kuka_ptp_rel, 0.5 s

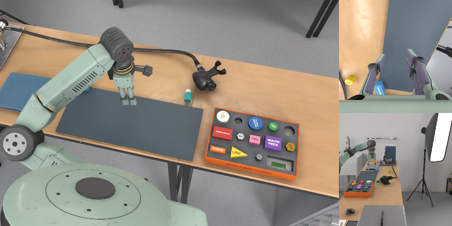R joints -80 109 62 113 60 107 37, 588 121 105, 0 -1 -100, -98 -19 0, 51. Torso joints 581. Camera 88 -147 1000, 45 12 -89, 22 -98 -2

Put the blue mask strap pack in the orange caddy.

PTP_REL {A1 -5.66, A2 -0.37, A3 5.84, A4 -12.17, A5 6.28, A6 0.51, A7 15.44}
